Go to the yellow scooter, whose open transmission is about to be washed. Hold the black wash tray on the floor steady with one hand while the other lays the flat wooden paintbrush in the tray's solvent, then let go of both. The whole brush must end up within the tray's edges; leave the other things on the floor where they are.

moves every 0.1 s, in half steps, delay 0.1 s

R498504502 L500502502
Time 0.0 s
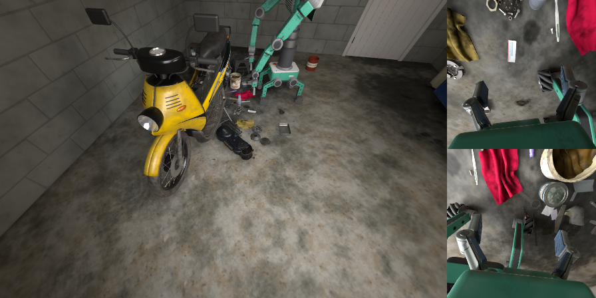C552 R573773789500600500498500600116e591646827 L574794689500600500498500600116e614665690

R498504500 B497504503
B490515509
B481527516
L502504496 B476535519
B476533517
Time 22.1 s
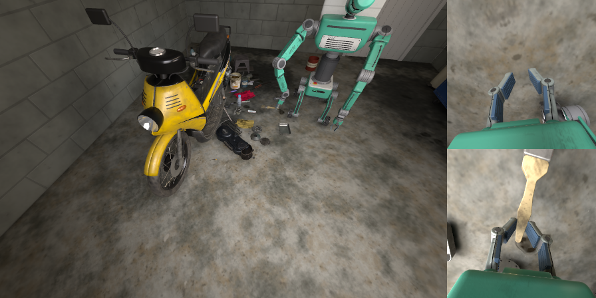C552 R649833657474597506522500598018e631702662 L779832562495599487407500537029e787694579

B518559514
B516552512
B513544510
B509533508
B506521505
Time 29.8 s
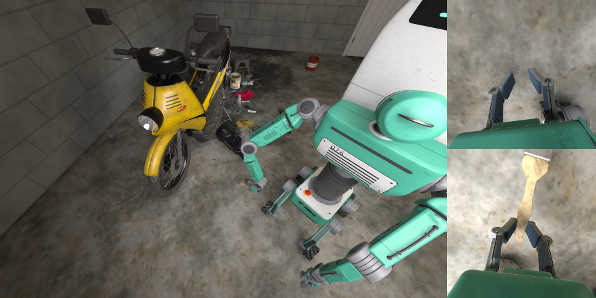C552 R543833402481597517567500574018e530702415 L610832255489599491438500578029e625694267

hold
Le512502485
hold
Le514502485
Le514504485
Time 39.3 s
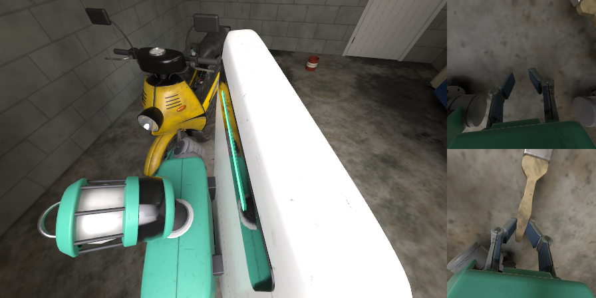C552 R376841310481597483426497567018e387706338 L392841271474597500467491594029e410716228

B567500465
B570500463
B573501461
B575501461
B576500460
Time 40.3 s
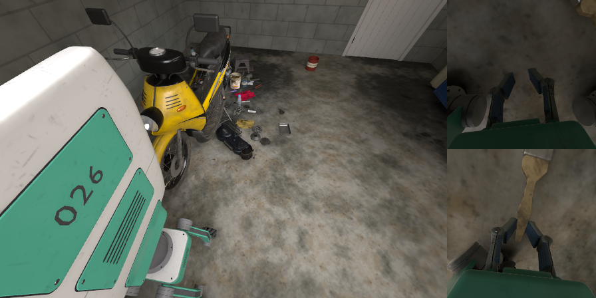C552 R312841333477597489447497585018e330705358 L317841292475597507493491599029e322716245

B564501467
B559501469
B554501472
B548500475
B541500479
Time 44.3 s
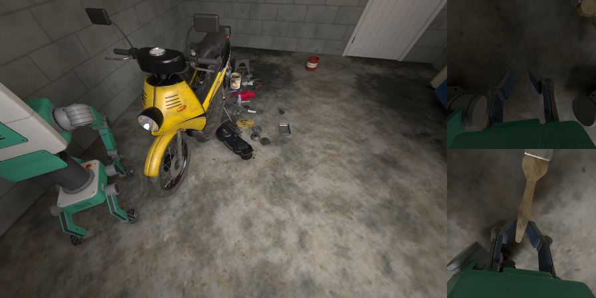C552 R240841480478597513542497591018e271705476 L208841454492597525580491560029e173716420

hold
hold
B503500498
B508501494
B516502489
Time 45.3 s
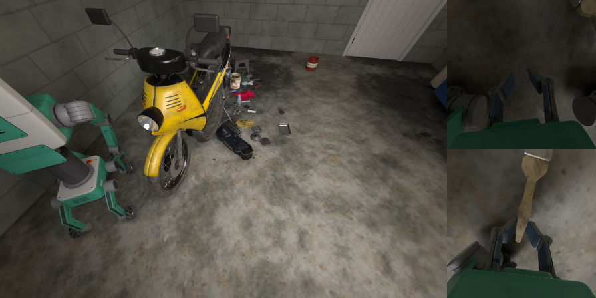C552 R240841495479597515549497587018e270706490 L206841471494596526584491553029e168716443

B558504461
B563504457
B567505455
B571505453
B574505451
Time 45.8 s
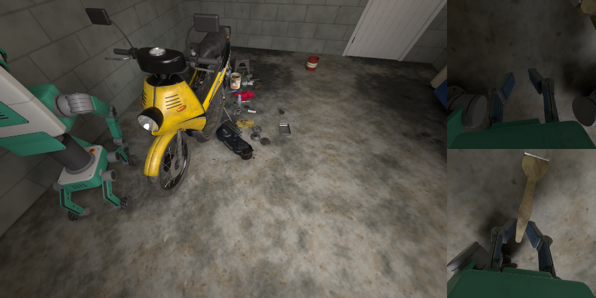C552 R242841523482597518561497579018e272705514 L205841504498596526591491541029e163716483

B575505449
B576505448
B576505449
B575505450
B573504451
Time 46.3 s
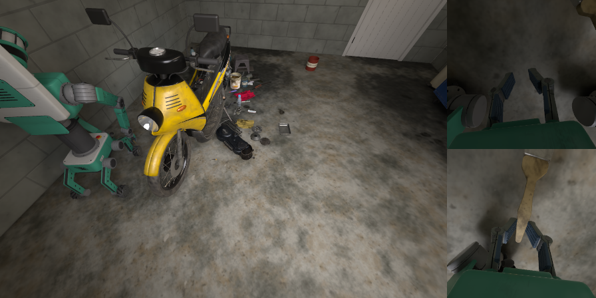C552 R250841553485597520573497568018e277705537 L210841540502597526596491525029e165716522

B570504453
B567504455
B562505458
B557505462
B551504466
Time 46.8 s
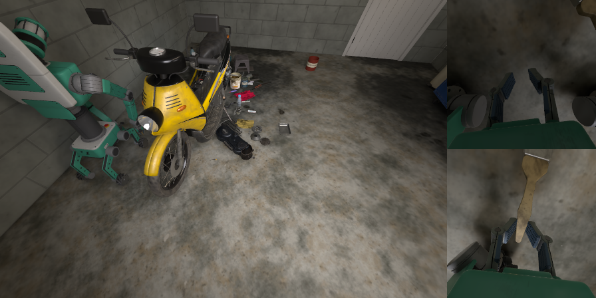C552 R264841584489597522584497554018e288705566 L223841579507597525599491508029e176716572

B545503469
B538503474
B531503479
B523502485
B515502490
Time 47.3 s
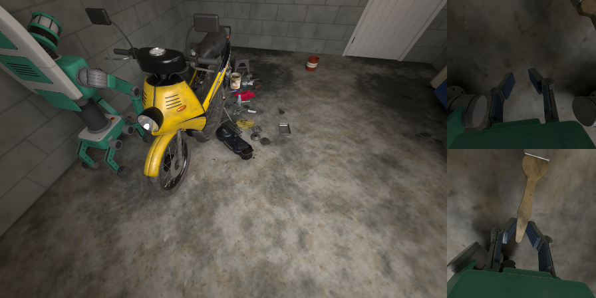C552 R273841598491597523589497546018e295705576 L231841597509597524600491499029e183716591

B508501495
B505500498
B508500499
B516501499
B525501498
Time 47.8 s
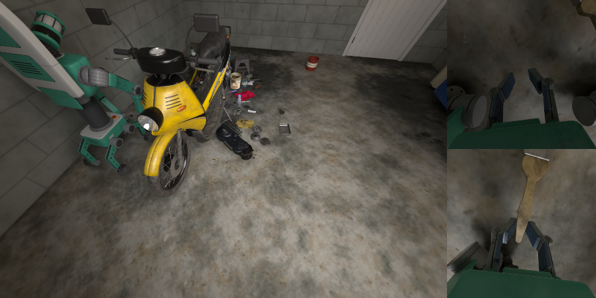C552 R276840602491597524590497544018e297706580 L234841602510596524600491497029e185716597

B533501497
B540502496
B546502496
B552502496
B558502495
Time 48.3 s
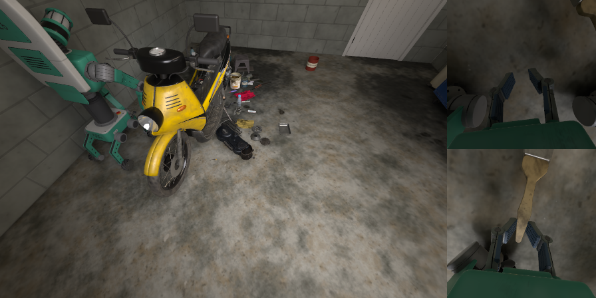C552 R281841619492597524590497543018e302706596 L239841619510596524599491495029e190716615

B563503494
B568503494
B571503494
B574502493
B575502493
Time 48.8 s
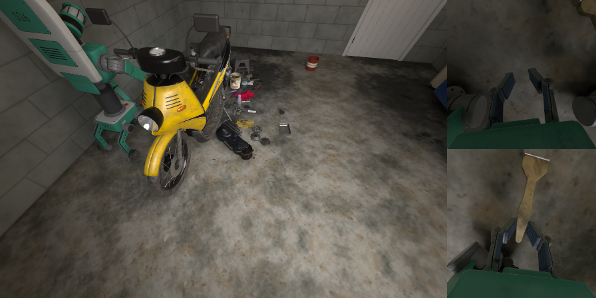C552 R290841649492597524591497541018e311705626 L249841650510597524599491494029e200716647

B577503493
B576503493
B575503493
B574503493
B572503494
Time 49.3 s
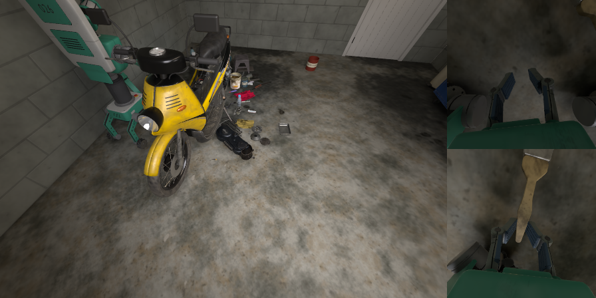C552 R304841689493597524592497539018e325705668 L263841690511597524599491491029e215716693

B568503494
B563502494
B559502495
B554502495
B548502496
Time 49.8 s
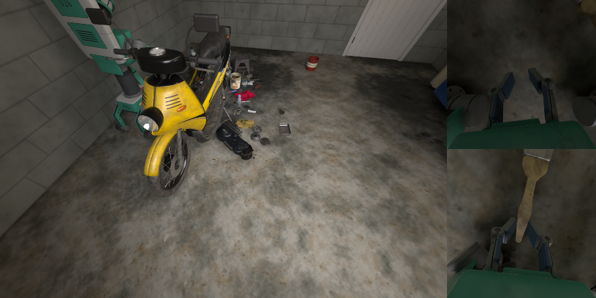C552 R316841719493597524593497537018e336705697 L274841722511597523599491489029e227716724

B540502496
B533502497
B526501498
B519501498
B510500499
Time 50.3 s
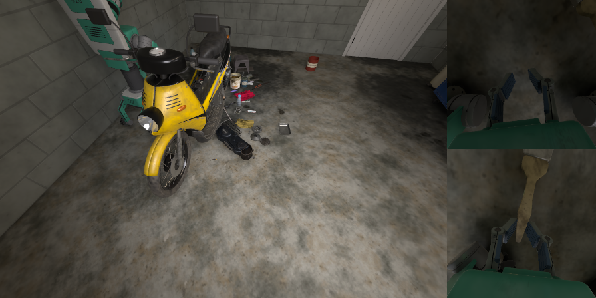C552 R322841736494597524593497536018e342705712 L281841739512597523599491488029e232716739

B505501498
B507502491
B514506480
B524509468
B532512457
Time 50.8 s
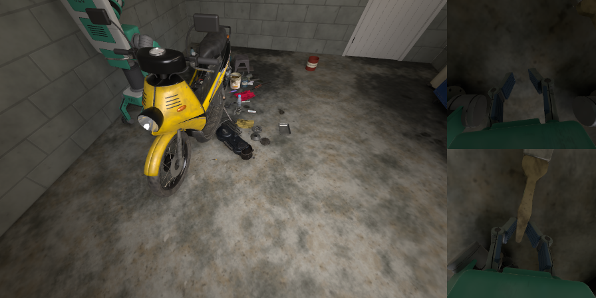C552 R325841738494597525594497533018e343706713 L283841743512597523598491485029e235716744

B540514447
B547516439
B553517431
B558518424
B561519420
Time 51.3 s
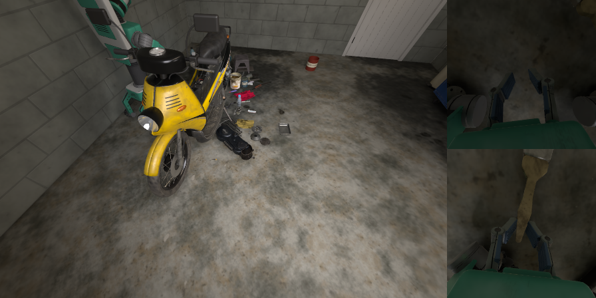C552 R341841748500597525599497512018e355705720 L302841761517596520593491464029e257716776

B563520417
B564520416
B564520417
B562520419
B558519423
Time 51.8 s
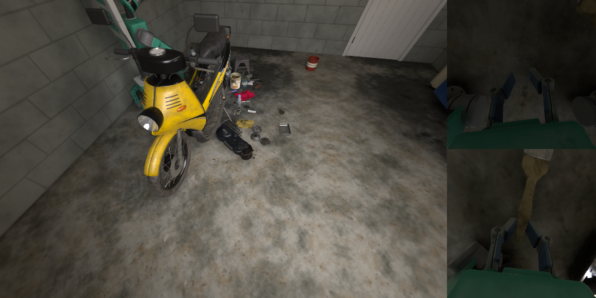C552 R365841755507597524598497482018e371705724 L332841779522597514578491438029e294716806

B554517428
B549516436
B542514445
B534512454
B526509465
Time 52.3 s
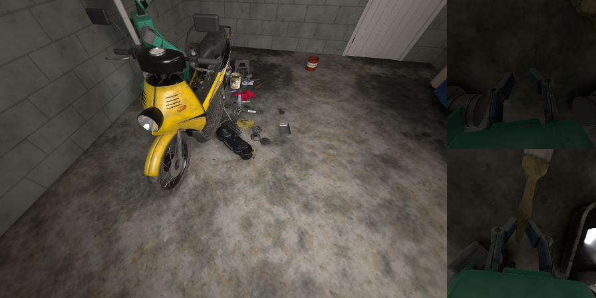C552 R385841754512597522592497460018e383706724 L358841786525597508562491422029e325716821

B518507476
B509504488
B503503493
B502505488
B505510477
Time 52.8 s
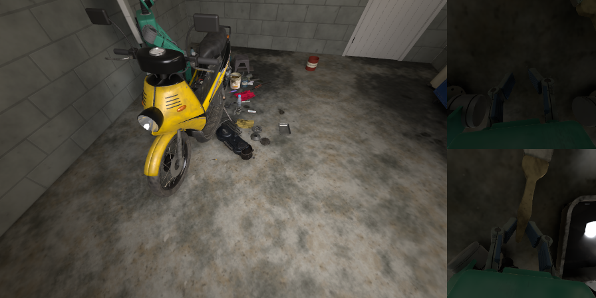C552 R390841754514597521589497454018e385705723 L365841787525597507557491418029e332716823

B509516465
B512521454
B514524443
B516527435
B519530428
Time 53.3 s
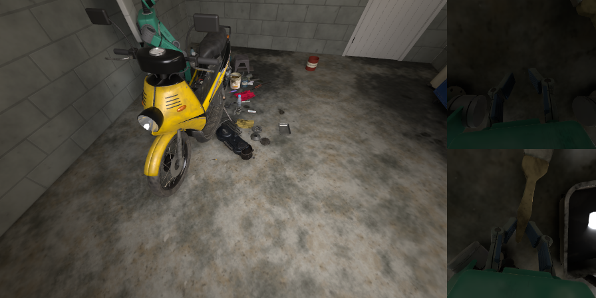C552 R391841750517597519581497441018e381705721 L372841787526597503543491410029e347716828

B521533422
B522534418
B522534416
B522534417
B521534418
